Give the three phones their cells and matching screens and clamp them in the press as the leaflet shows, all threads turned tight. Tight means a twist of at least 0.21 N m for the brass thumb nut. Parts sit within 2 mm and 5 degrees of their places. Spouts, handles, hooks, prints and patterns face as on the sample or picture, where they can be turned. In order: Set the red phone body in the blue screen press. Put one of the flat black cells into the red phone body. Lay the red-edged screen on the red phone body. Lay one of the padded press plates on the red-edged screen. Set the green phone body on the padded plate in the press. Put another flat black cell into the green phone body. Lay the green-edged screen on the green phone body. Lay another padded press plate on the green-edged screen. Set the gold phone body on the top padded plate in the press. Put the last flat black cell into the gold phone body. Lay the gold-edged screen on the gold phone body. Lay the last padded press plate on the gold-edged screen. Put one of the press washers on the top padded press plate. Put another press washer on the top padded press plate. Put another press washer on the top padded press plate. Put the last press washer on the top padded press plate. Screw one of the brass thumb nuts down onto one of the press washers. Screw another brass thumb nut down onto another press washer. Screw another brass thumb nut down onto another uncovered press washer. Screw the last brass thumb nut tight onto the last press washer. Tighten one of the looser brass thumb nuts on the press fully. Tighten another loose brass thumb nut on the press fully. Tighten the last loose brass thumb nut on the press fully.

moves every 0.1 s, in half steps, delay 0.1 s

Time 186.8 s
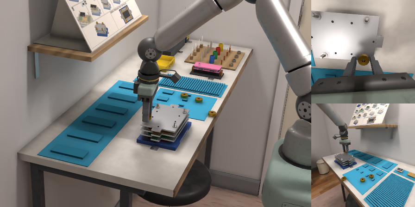C525 R500695621500600500483500402036e574584618

hold
R500500500500500500485
hold
hold
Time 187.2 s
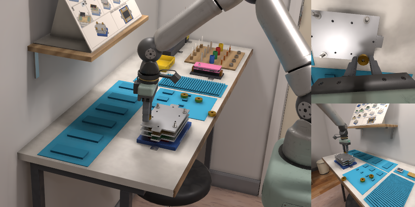C525 R500695620500600500483500401028e573584619

hold
R500500500500508500500
R500500500500548500492
R500500500500590500500
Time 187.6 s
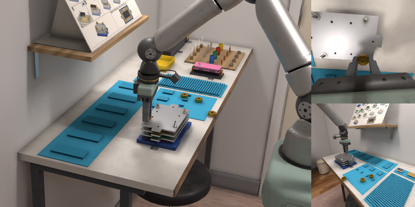C525 R500695620500600500476500403028e573584618

R500500500500610500500
R500500500500612500500
R500500500500612500500
R500500500500614500500
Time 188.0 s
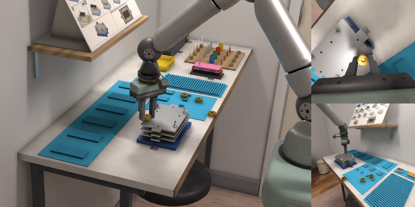C525 R500695620500600500412500452028e571581611

R500500500500614500500
R500500500500612500500
R500500500500612500500
R500500500502612499500
